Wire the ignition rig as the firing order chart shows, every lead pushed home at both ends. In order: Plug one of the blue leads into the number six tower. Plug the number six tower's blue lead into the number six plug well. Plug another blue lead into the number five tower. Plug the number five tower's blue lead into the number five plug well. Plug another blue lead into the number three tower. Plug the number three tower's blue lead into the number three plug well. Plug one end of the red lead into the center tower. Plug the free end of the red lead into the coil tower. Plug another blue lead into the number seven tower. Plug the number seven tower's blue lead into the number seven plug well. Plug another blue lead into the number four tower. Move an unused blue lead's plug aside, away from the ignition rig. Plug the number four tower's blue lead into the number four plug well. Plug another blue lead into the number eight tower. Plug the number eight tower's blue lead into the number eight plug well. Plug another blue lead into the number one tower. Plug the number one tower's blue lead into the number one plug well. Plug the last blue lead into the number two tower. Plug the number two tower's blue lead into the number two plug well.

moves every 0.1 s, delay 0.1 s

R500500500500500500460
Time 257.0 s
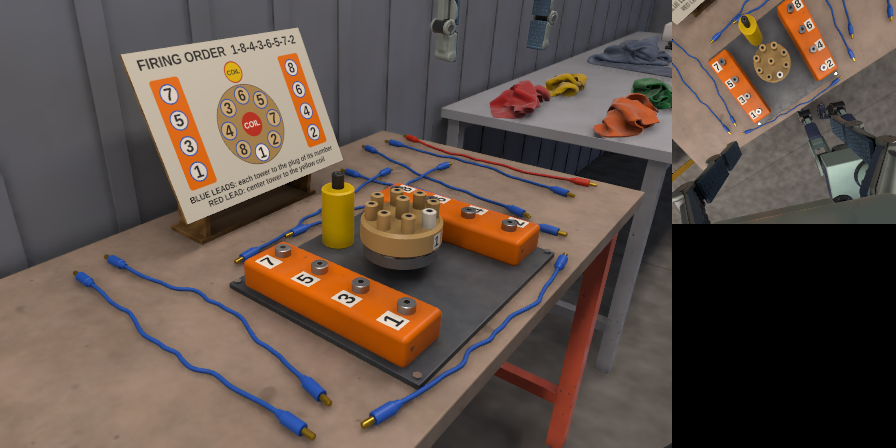C527 R548536422499600500585501553138e631460393

R495500505500500500460
R488500513499500499460
R491502524497501495460
R502503532494503490460
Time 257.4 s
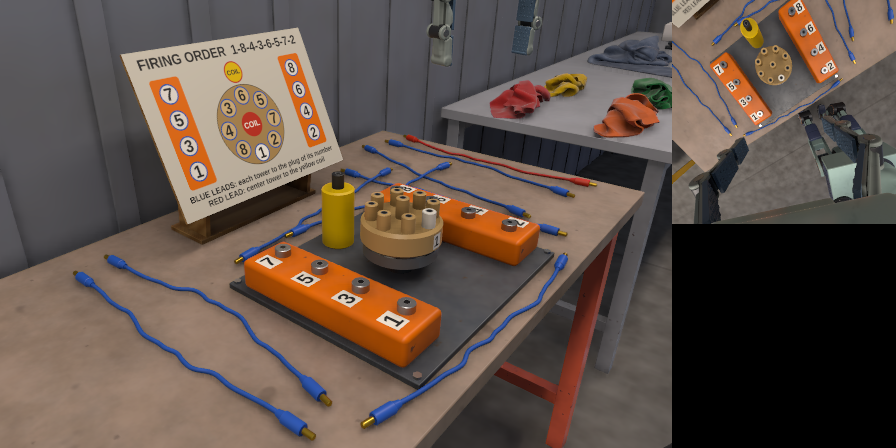C527 R545536427502600498585499552107e625461396

R518505534492504487460
R531510531491504488460
R541515526491505490460
R545519521492505493469
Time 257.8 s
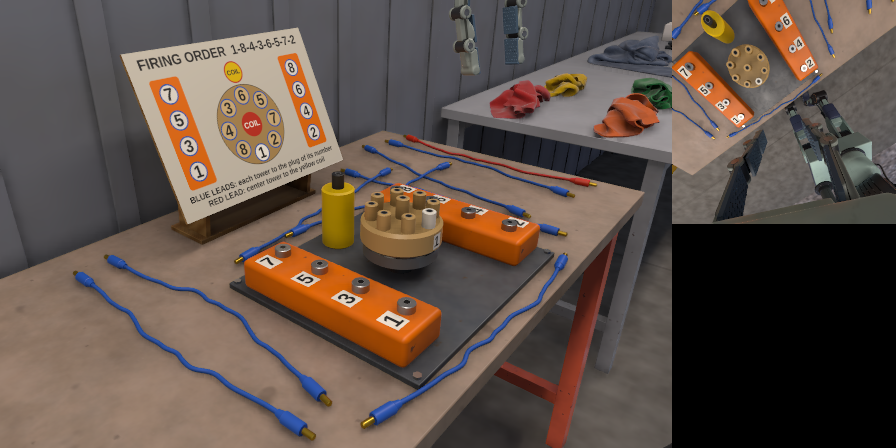C527 R554539440518597486587491548056e617464403

R545520517492505496500
R545520515492504498500
R544520513492503500500
R542519509492502503500
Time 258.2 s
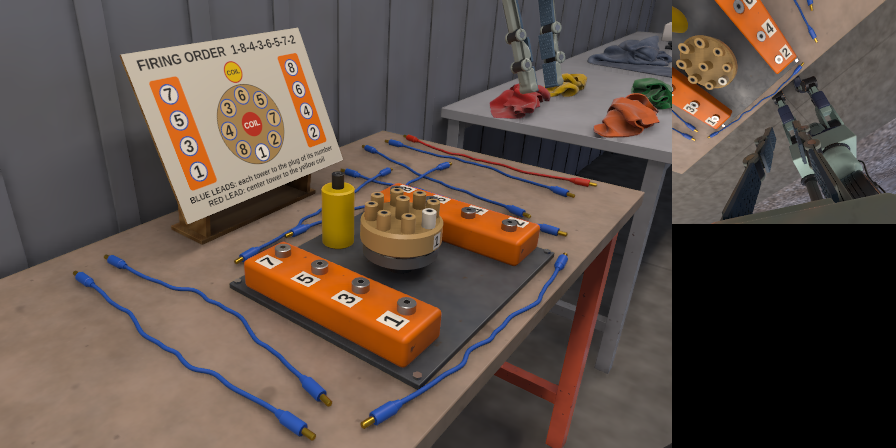C527 R576549448521593471590493543032e622464408

R532516505494502504500
R520514502495501503500
R510509501
R503504501
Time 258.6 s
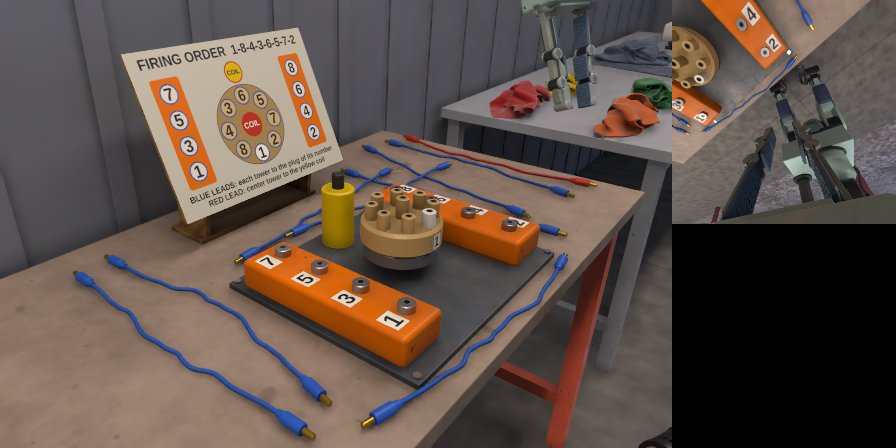C527 R586555450516592464591501542032e625463409

hold
hold
R499500500500500500500
B502498505
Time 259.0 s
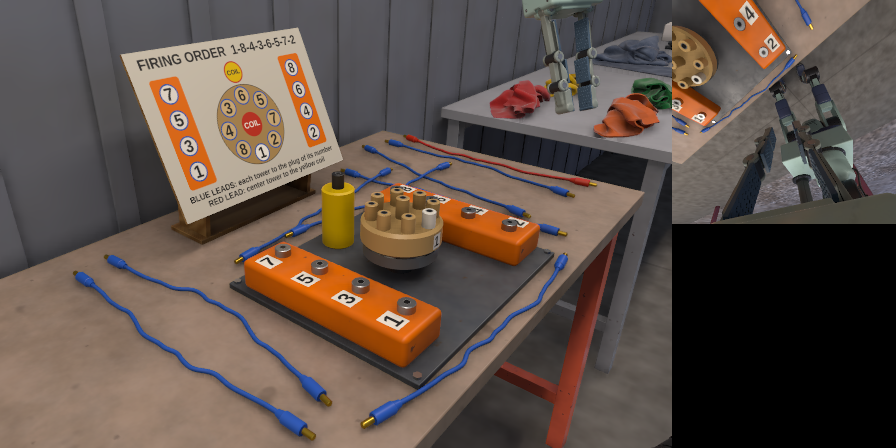C527 R586555450516592464591500542032e625463409

B509492518
B518485536
B525479552
R500500501 B530475562
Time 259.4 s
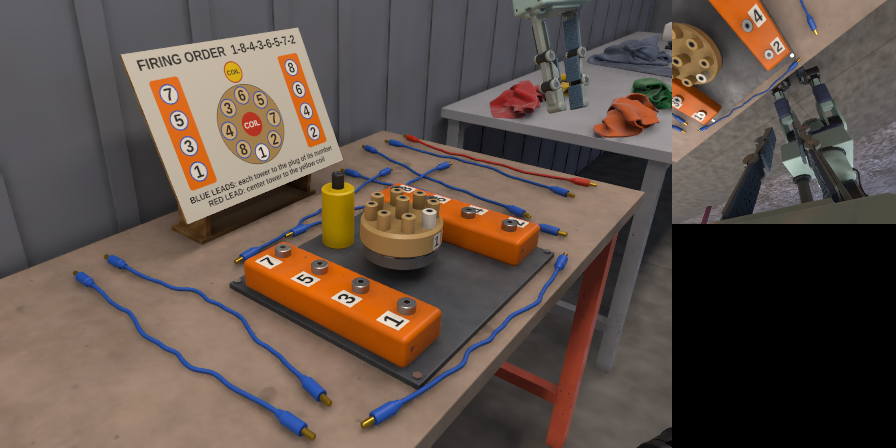C527 R582555451519592465588500548032e624463412

B532473565
B531474564
B527477556
B521482543
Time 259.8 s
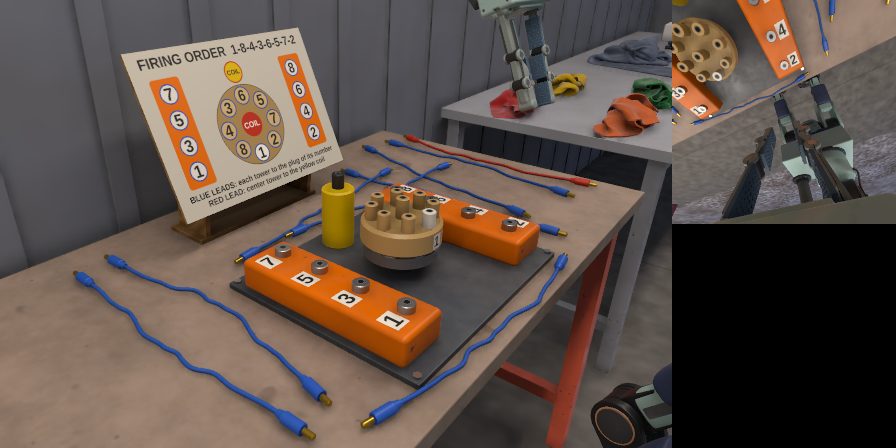C527 R572555455525592470577500564032e621463424

B513489526
hold
hold
hold
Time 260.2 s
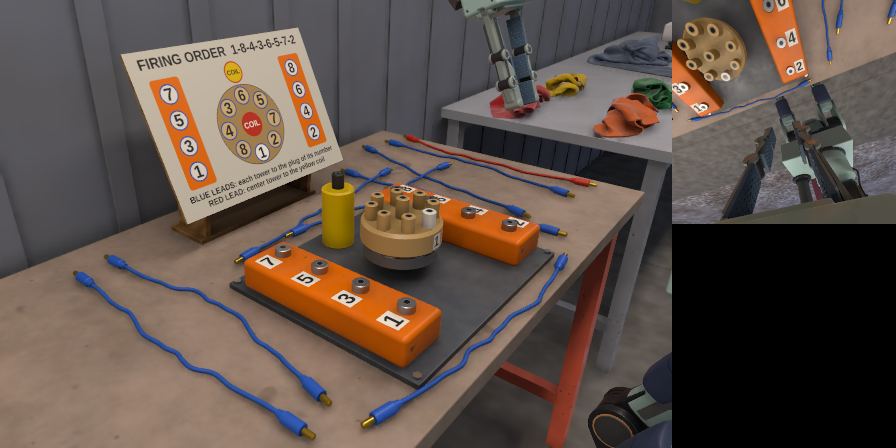C527 R568555456527592471572500569032e618463430

hold
hold
hold
R506503509500501497500
R512507519500501494500
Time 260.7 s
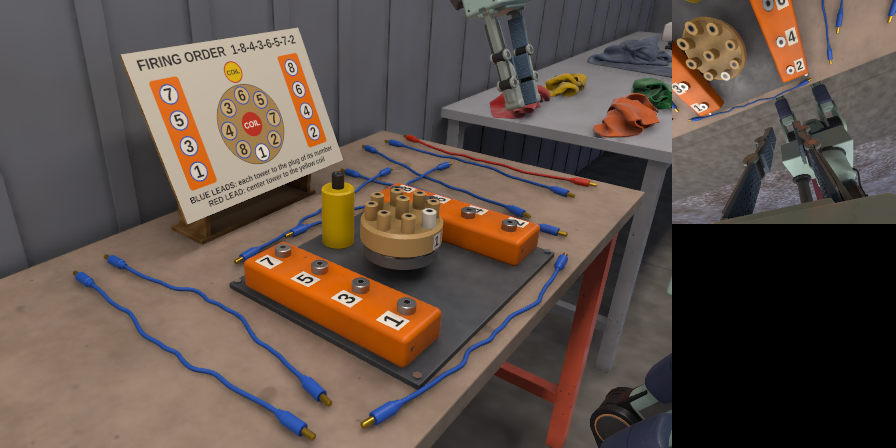C527 R569555456528592471572500569032e618464430

R518514527499502490500
R523520532498502487500
R525525536498502487500
R525526536498502488500
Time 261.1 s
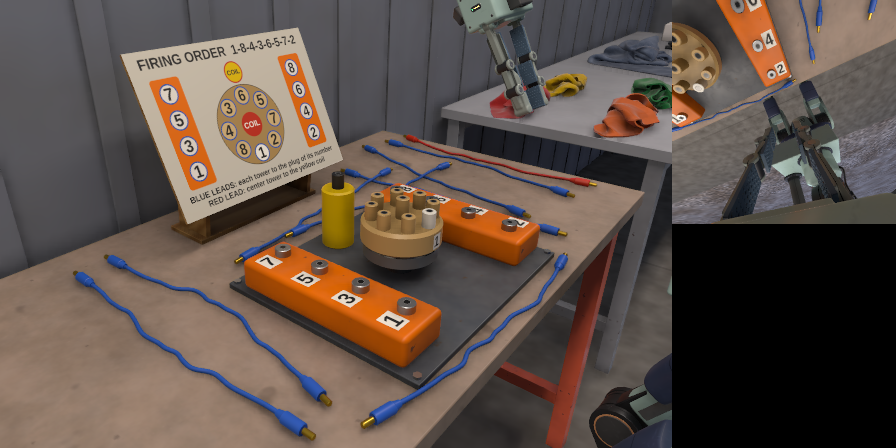C527 R577562468541586468573490567032e608469439

R525527536498501491500
R524528537498500494500
R524528537498500496500
R523528537498500497500
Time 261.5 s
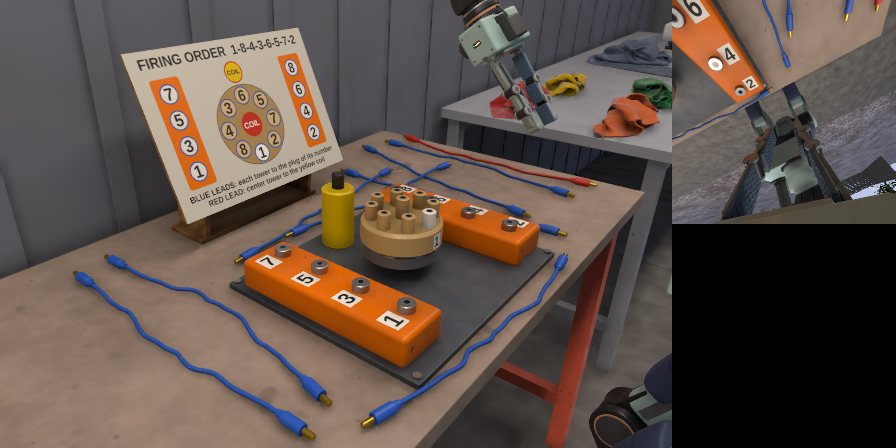C527 R586573483550579465573483566032e601476448

R522529536498499499500
R522529536498499500500
R522529536498500501500
R521529536498500501500
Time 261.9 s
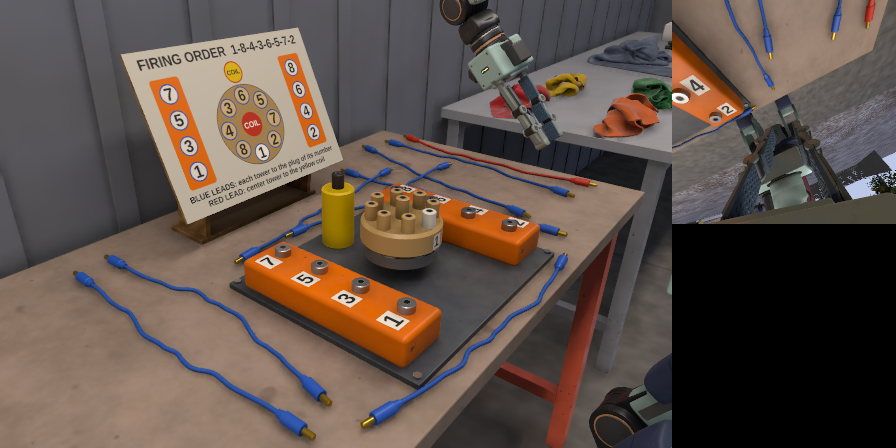C527 R597587501552576461572485567032e597489465

R522528536498500501500
R522527536498500502500
R523527537497501502500
R523526537497502502500
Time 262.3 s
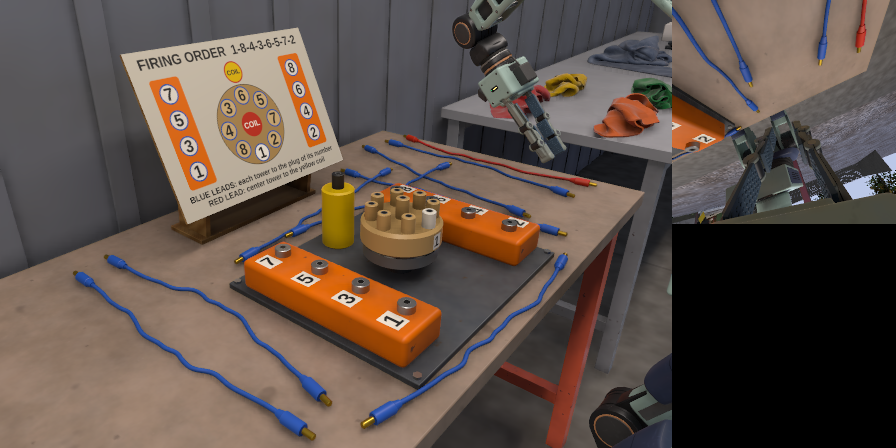C527 R606599517550575457573489567032e598502479

R524525538496503502500
R526524537495503502500
R525524533495504503500
R522523528496504503500
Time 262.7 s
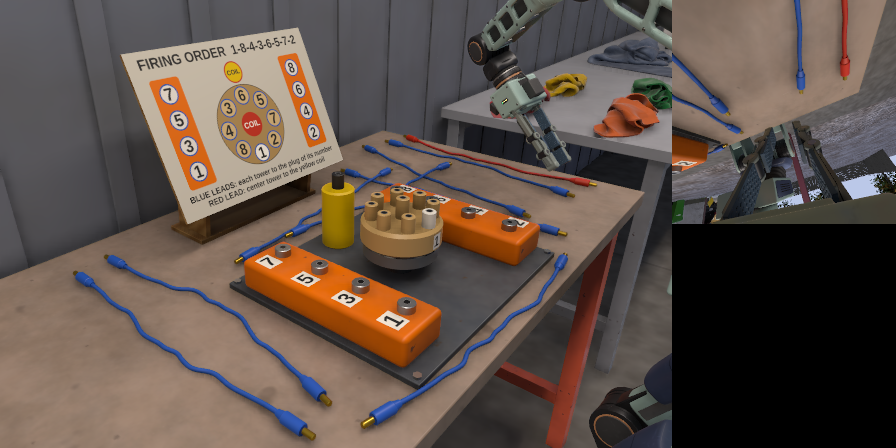C527 R617610533546573449577496564032e607522495

R516520519
R509515509499501500500
R503508503500500500500
hold
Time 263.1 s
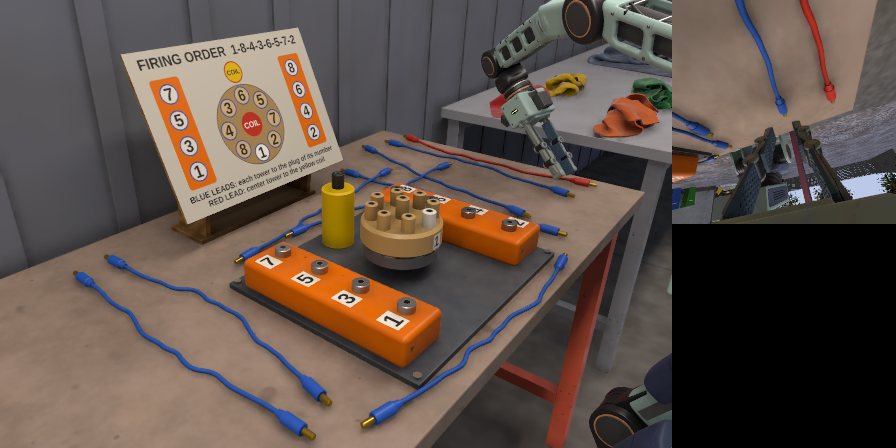C527 R623617540543572445579500561032e611533500

hold
hold
hold
R500507501
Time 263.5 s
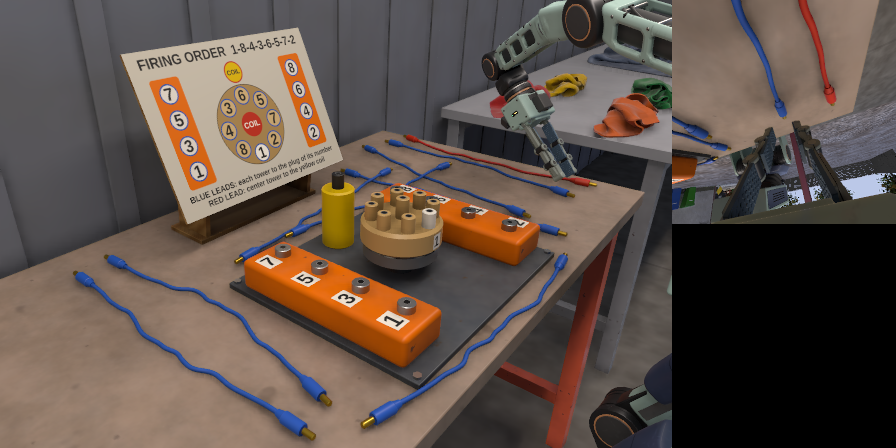C527 R623618540543572445579500562032e611533500

R501513503
R501516503
R501515502
R500514501
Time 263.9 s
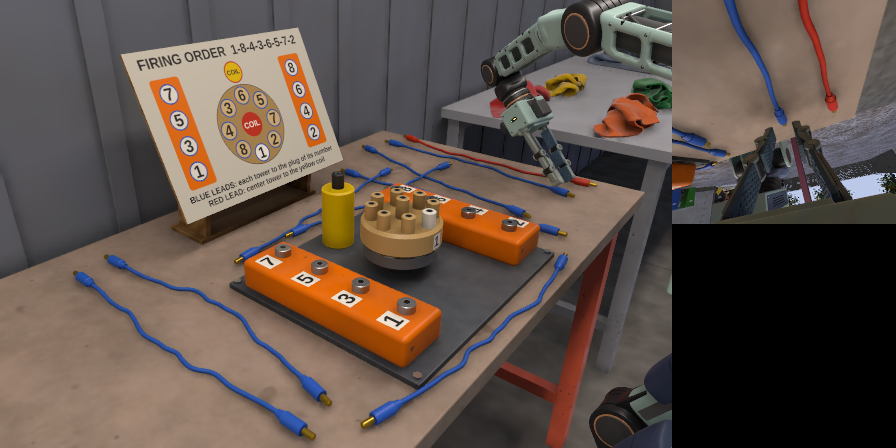C527 R623622541543572445579500562032e612538501

R500512500
R500507500
hold
hold
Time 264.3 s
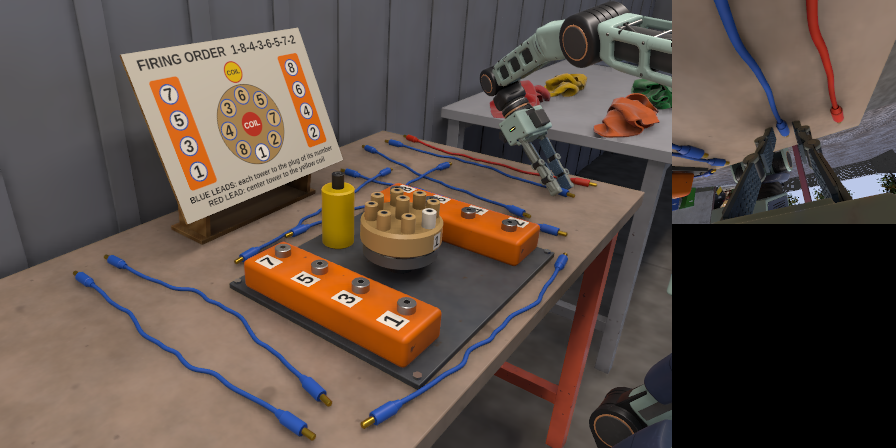C527 R624627541543572445579500562032e612542501

R500500500500499500468
hold
hold
hold
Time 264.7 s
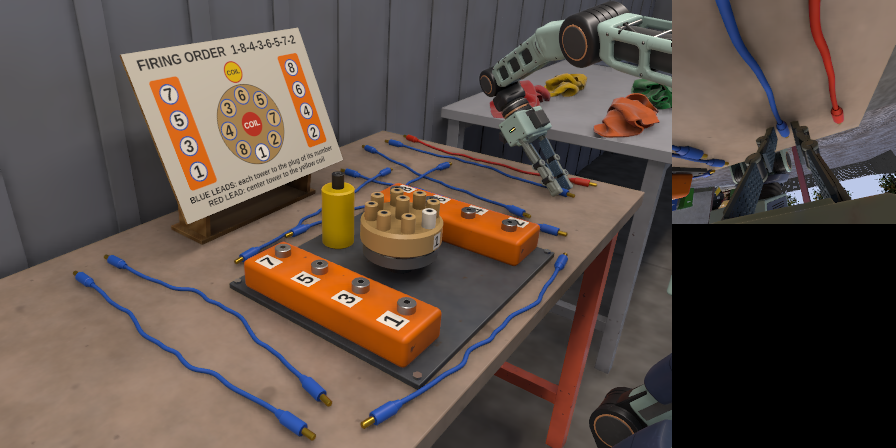C527 R624627541543572446578500562017e612542501

hold
hold
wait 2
R499488497501501501500
R497476493503502501500
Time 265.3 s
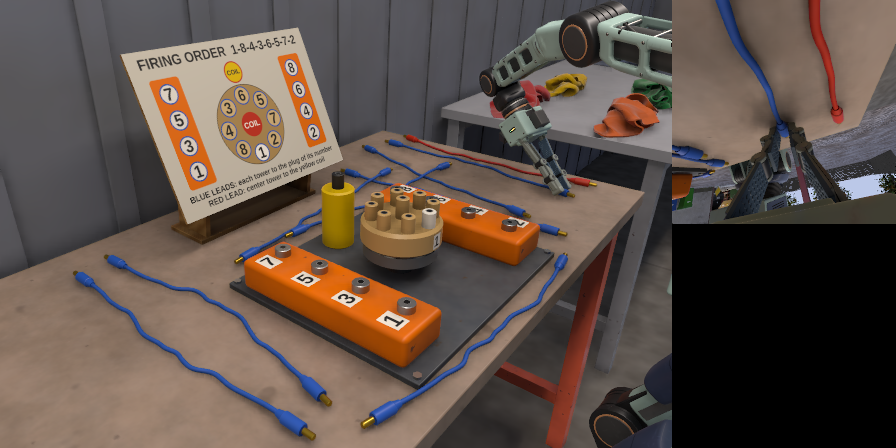C527 R624627541543572446578500562016e612542501

R491466485507504503500
R486462476509506504500
R482460470512508505500
R479463466514509506500
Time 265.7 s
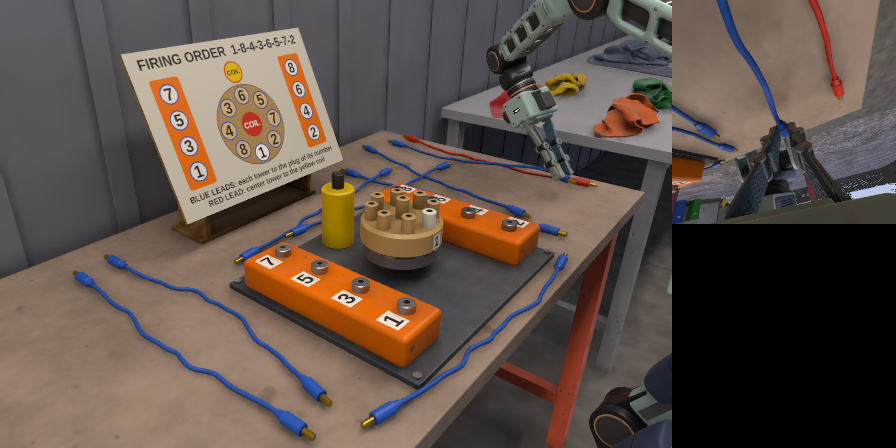C527 R619612533536580452582497557016e609509490

R478467465514510505500
R477470465514510504500
R474473466515509504500
R472475467515509505500
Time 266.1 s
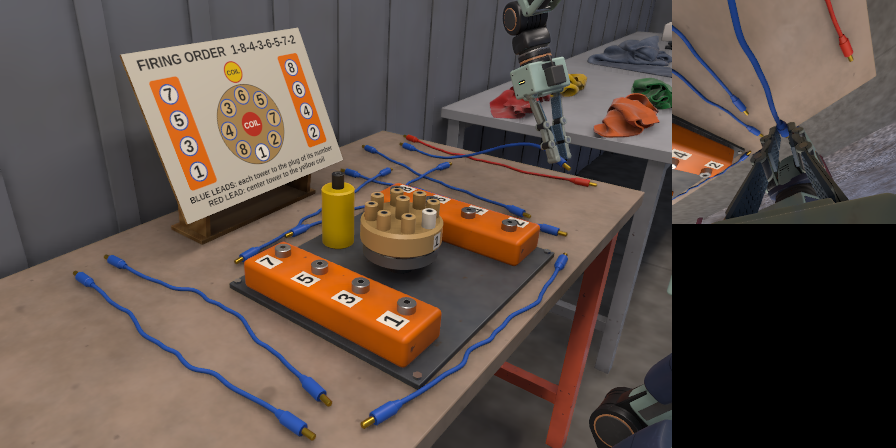C527 R609598518523592468590493543016e611482468

R469477467515508506500
R466479468515506506500
R462481468516505507500
R459483469516504507500
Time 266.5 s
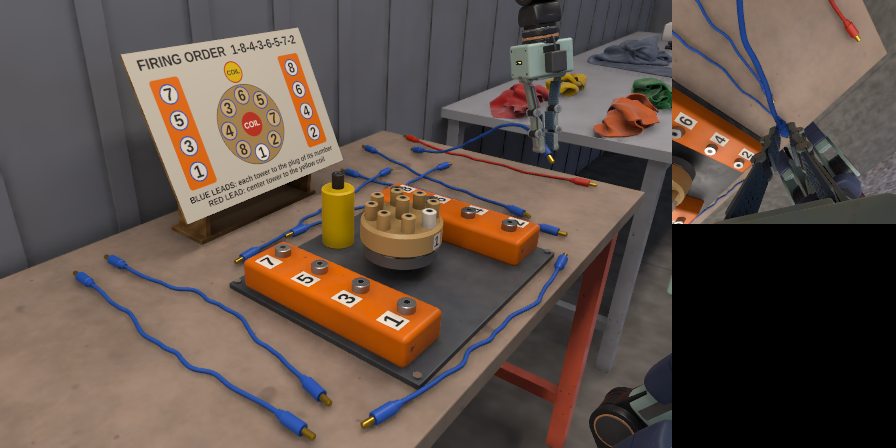C527 R595589504512599489595492531016e618467444

R458486471516502508500
R455489472516500509500
R455491473515499510500
R455492474515498510500
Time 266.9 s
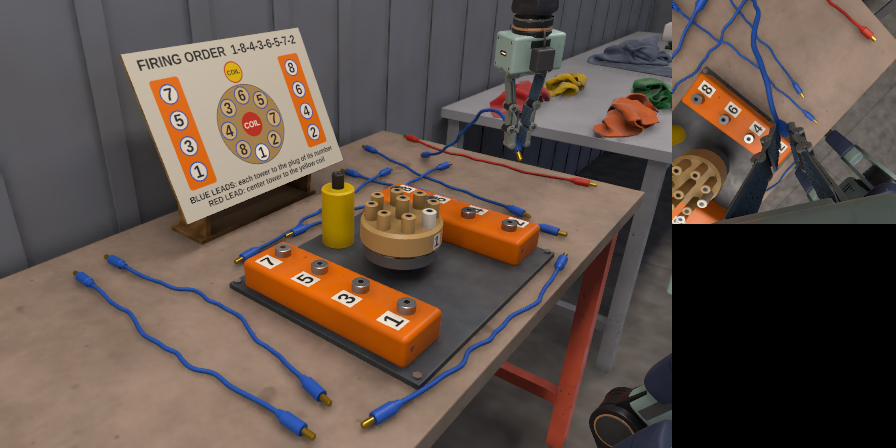C527 R577583491499599513596497528016e626461429

R454493474516496509500
R454493473516494508500
R455495473515493508500
R455496474515492508500
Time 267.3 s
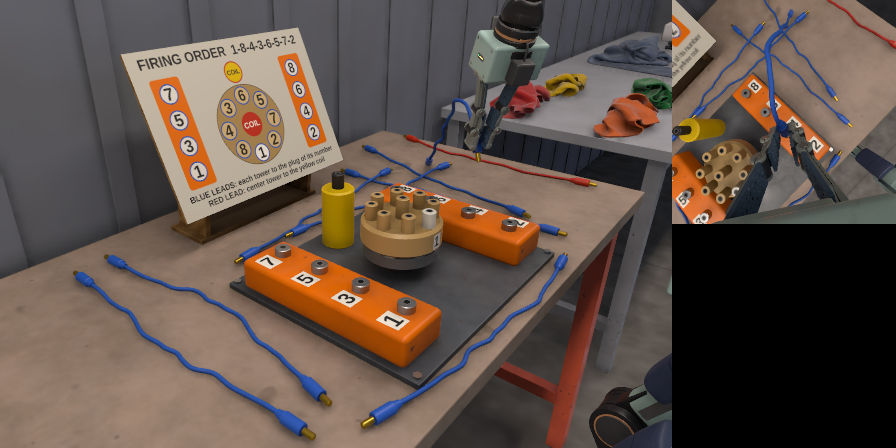C527 R557580479485592535594502535016e628460422

R457497475514490507500
R459498476513488506500
R460500477513487506500
R460503478512487506500
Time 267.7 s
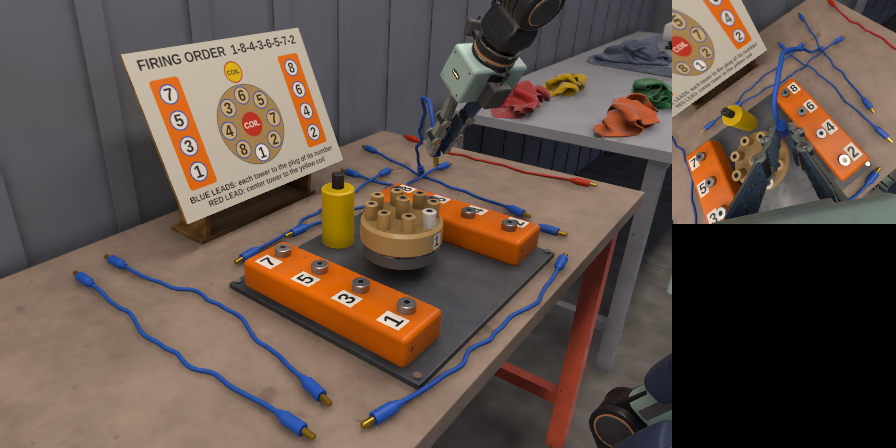C527 R539579467469582549587503550016e621462418

R459509482511488506500
R462515488509489506500
R472516496506493504500e469513489
R484514502503497502500
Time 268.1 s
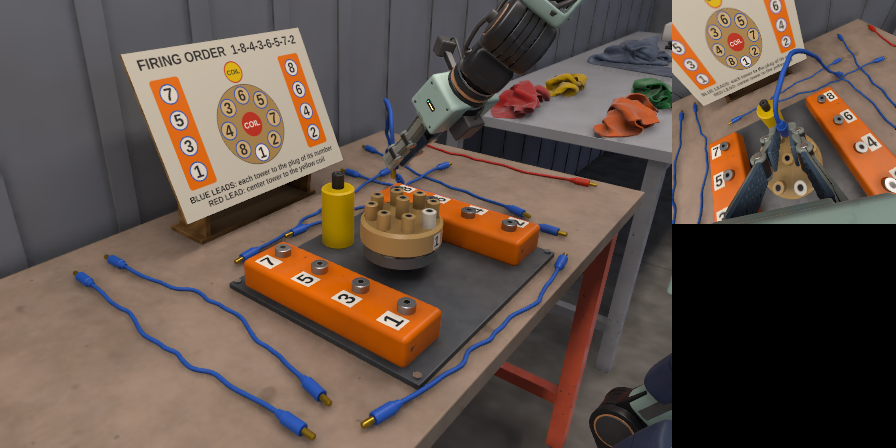C527 R522584460455571554577501564016e607467413

R493508503
hold
hold
hold
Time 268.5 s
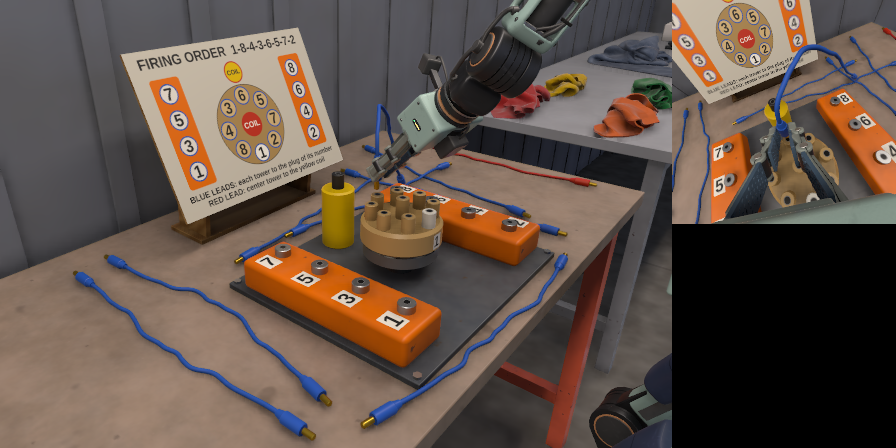C527 R519587460453570554576501565016e604468413

hold
R501502500
R501505500501499501500
R501507500
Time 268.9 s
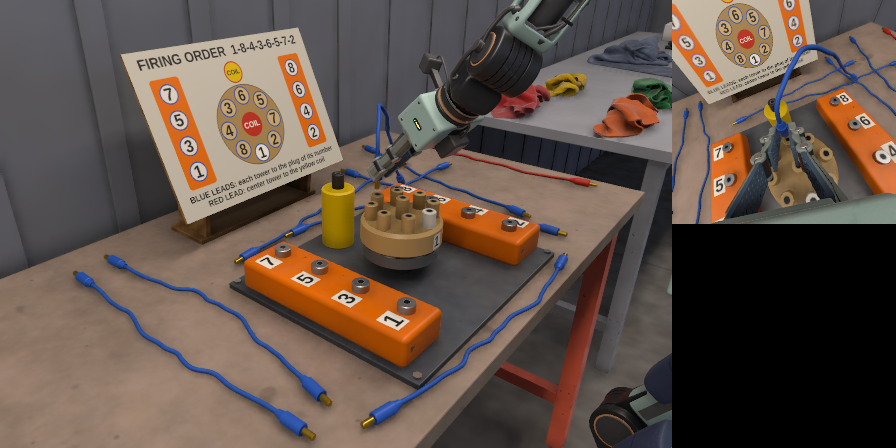C527 R520588460453569555576501565016e603468413

R500507500
R500506500
R500506500
hold
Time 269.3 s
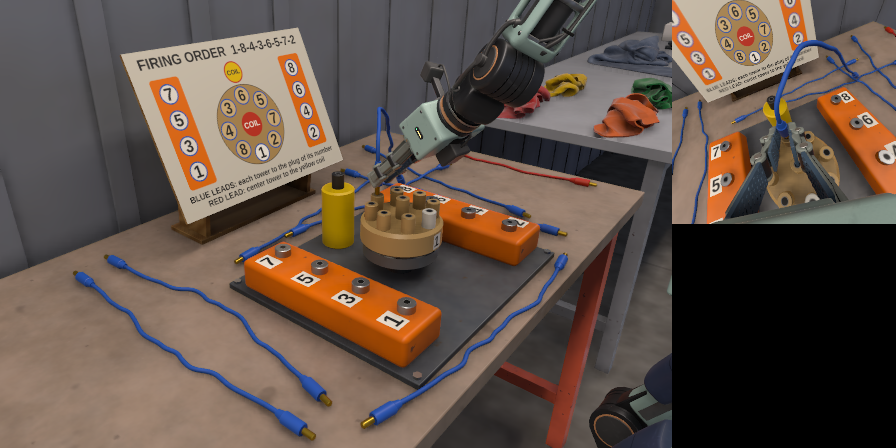C527 R520590460452568555576501565016e601469412

hold
R500502501
hold
hold
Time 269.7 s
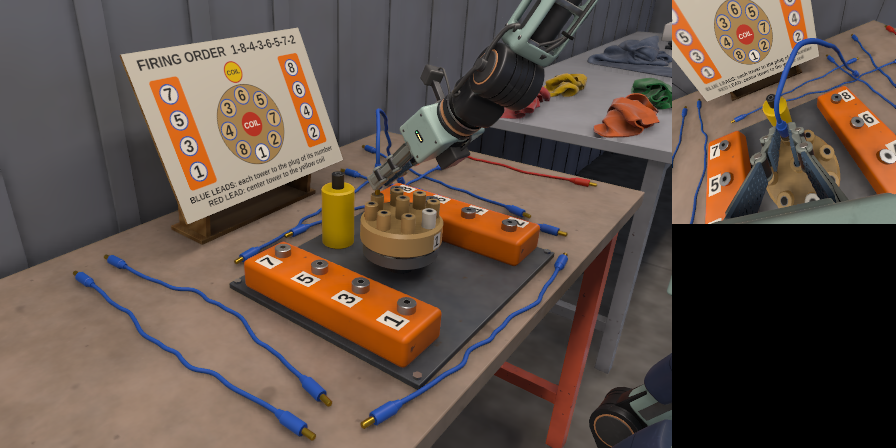C527 R520591460452569555576501565016e601470412

hold
R500505501
R500509501
R500512501499500499500
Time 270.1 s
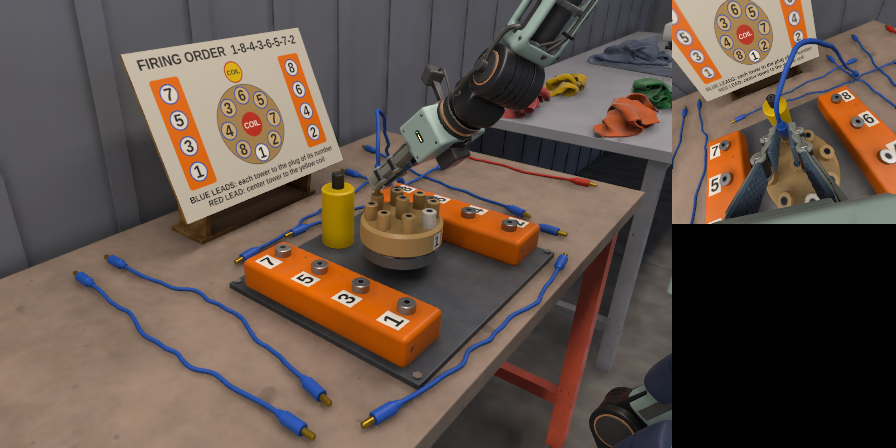C527 R520592460452568555576501565016e600470412

R501512501498501498500
R501514501
R501516501498500497500
R501514501
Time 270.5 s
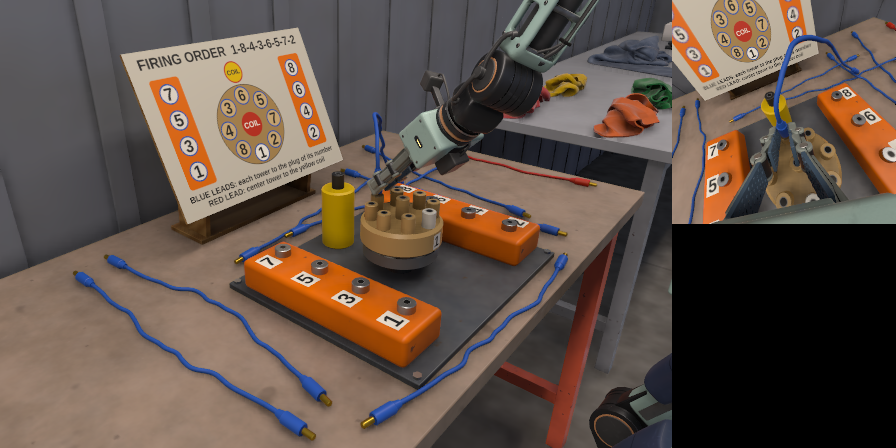C527 R520594460452569555576501565016e598471413

hold
hold
hold
R501515501
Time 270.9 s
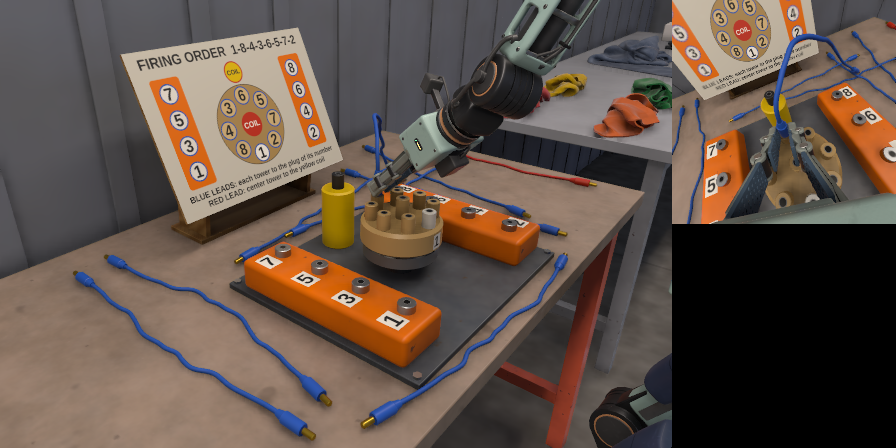C527 R520594460452569555576501565016e598471413

R501516501497500497500
R501517501
R501516501
R501512501498500497500
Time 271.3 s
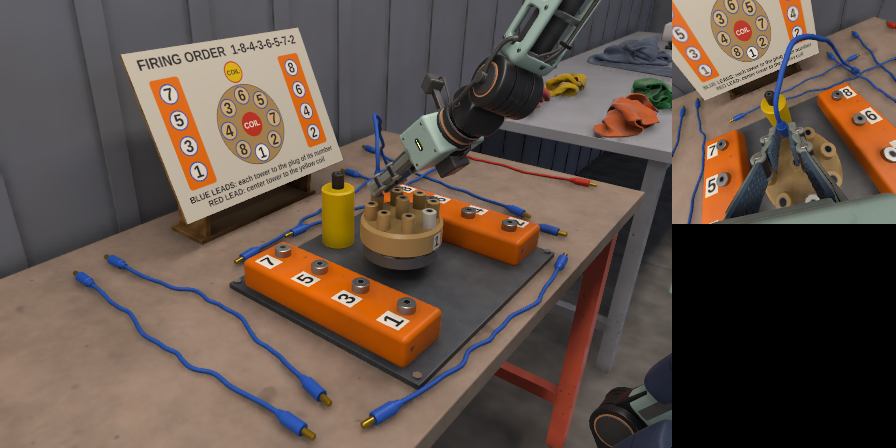C527 R520594460452568555576502565016e598472413

R501506501
R501501501499500498500
R501496500500500499500
R501495500501500500500
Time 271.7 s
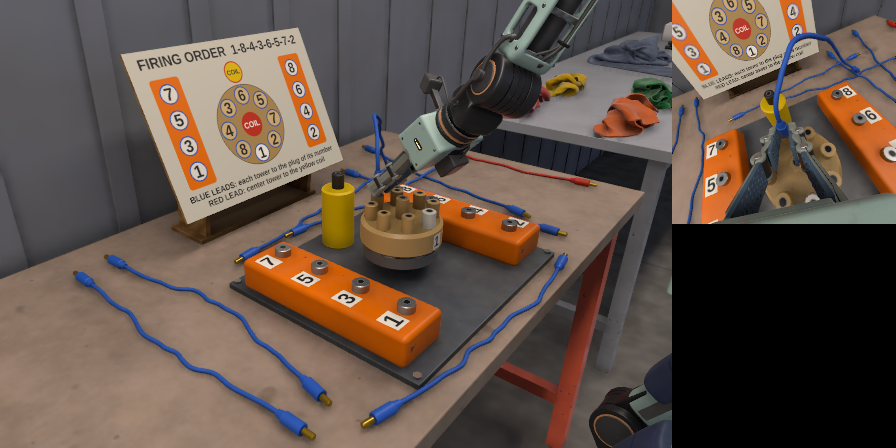C527 R520594460453569554576501565016e599471413

hold
hold
R501495500501500500510
hold
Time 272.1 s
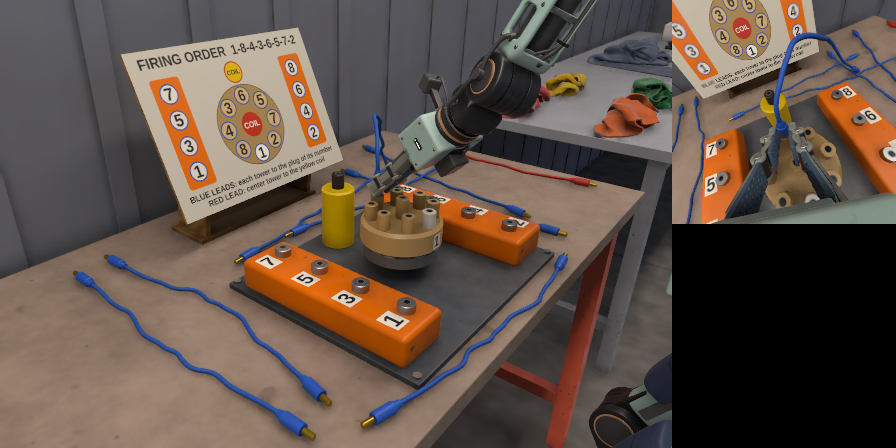C527 R520594460453570554576501565016e599471413

hold
R499501500500500500500
R500500499
R506493494499500500500
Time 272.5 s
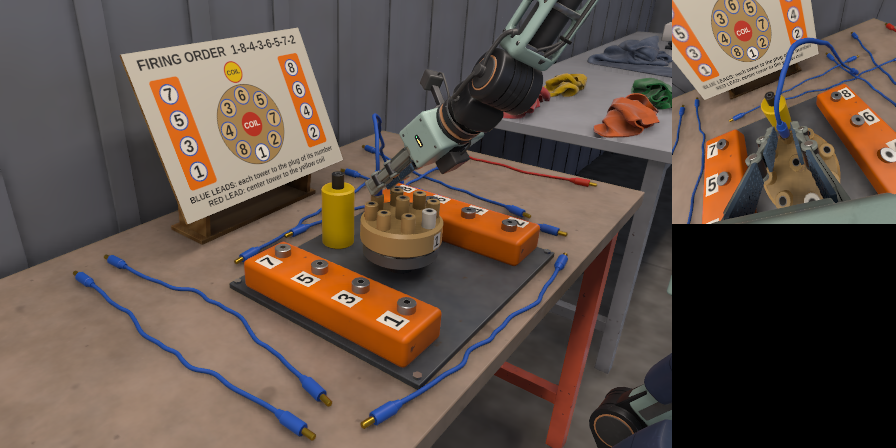C527 R520593460453569555576501565026e599470413

R513486487498499498500
R521481484496497493500
R524481485493495489506
R521486490491493487500
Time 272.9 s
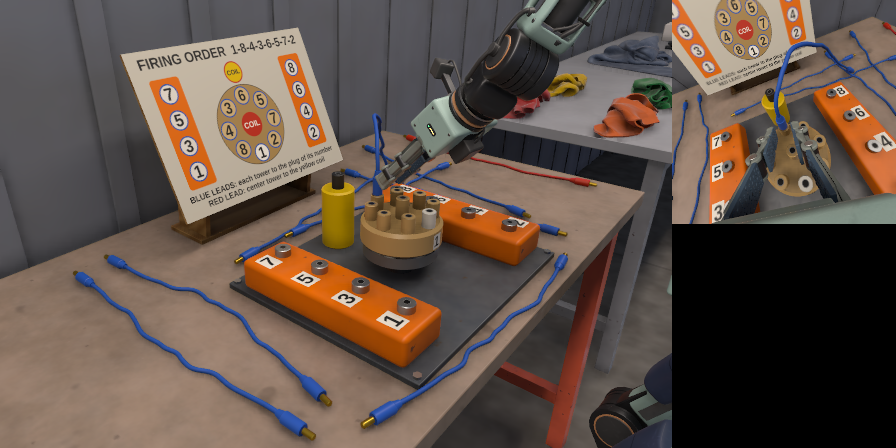C527 R527586455456574550574498568026e613464414

R517491495491493486500
R514495501492492485500
R513497505493491484500
R513498511494490485500
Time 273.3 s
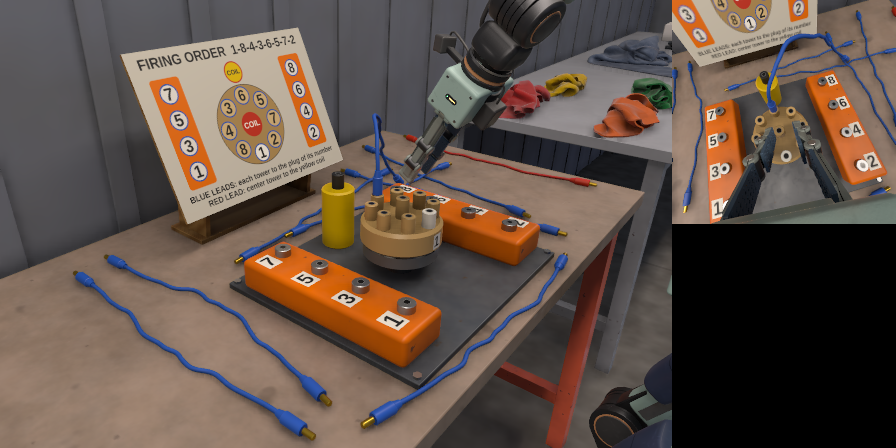C527 R533582453466586538566493575032e620462418

R514497517495488486500
R515497526496486487500
R514497534498485488500
R514497542500484490500
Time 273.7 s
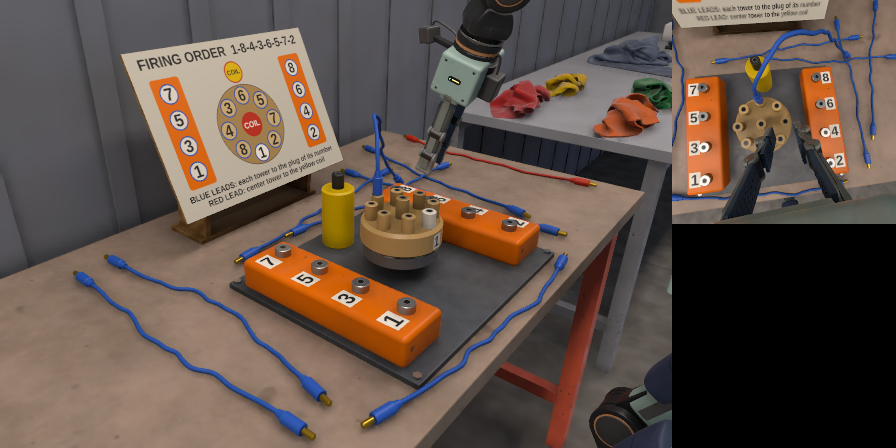C527 R539581461479594527550486586032e621462424

R514496547501483492500
R514496551501483494500
R511498552502483496500
R509501554502482496500
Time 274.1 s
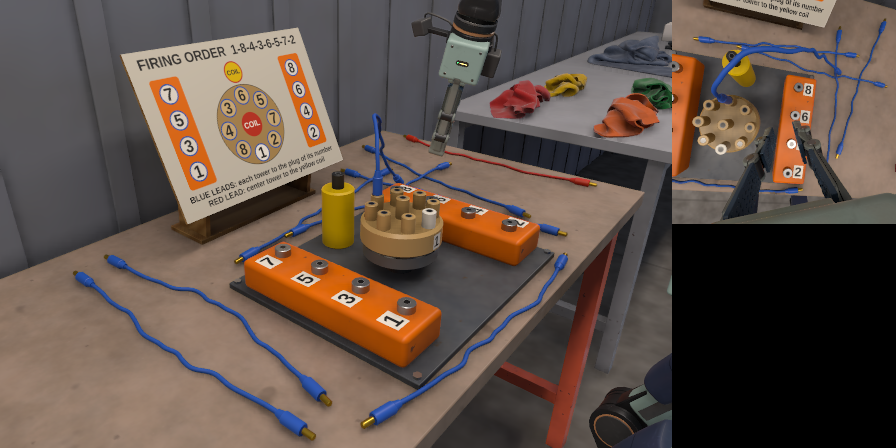C527 R545579481485596523526482595032e620463431

R507505553502482496500
R503509551501482495500
R500513550501481494500
R496517548502482494500
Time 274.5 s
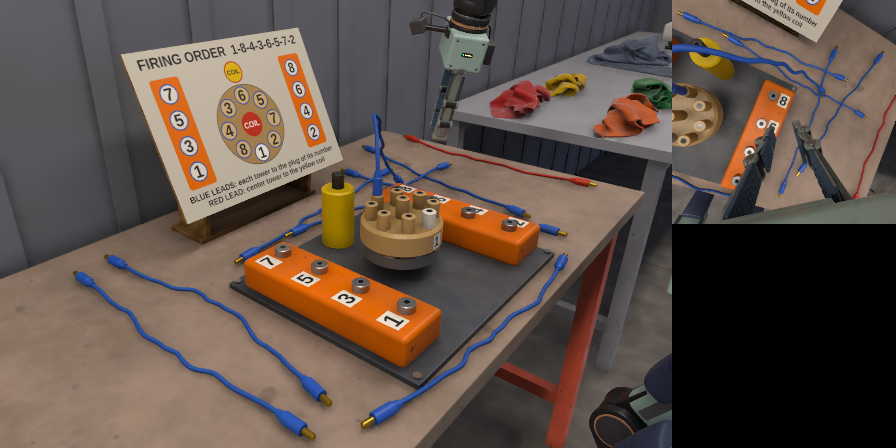C527 R547582507486597520495479598032e614469447

R493520545502482494500
R490524542502482494500
R488528541502483494500
R487531539502483493500
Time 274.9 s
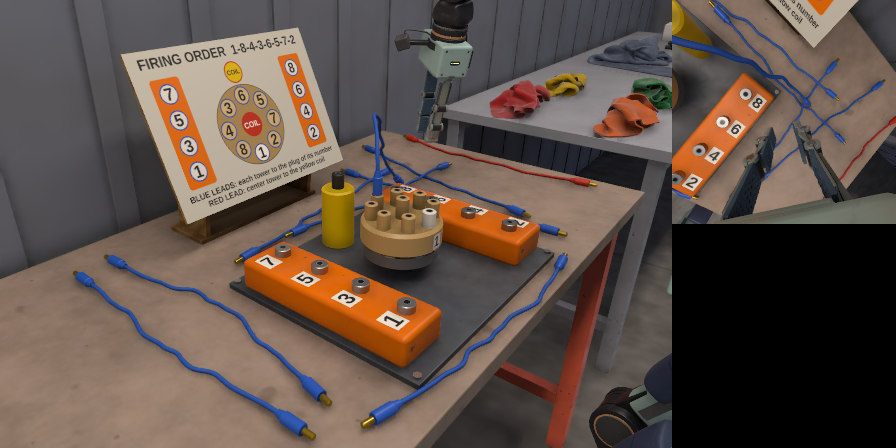C527 R544591526490598518467479592032e606482463

R486533538502484493500
R486535533503485494500
R487536527503487495500
R490530516503492497500
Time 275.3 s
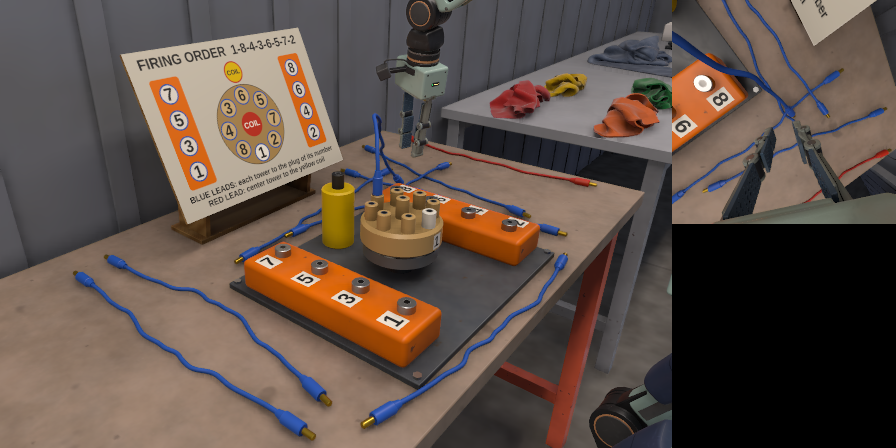C527 R538606542496598519444482581032e597500476

R493522507502496499500
R496511501
hold
hold
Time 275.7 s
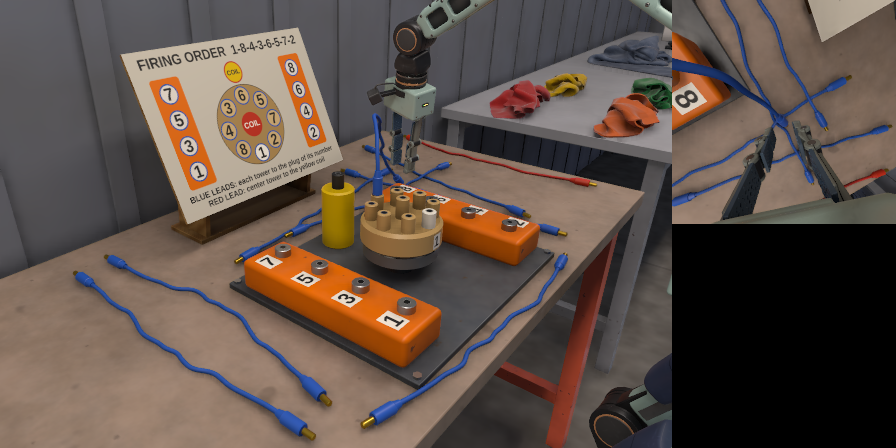C527 R536614545497598520440482578032e594505478

hold
R500504501502498501500
R500509501504496502500
R499513500505495502500
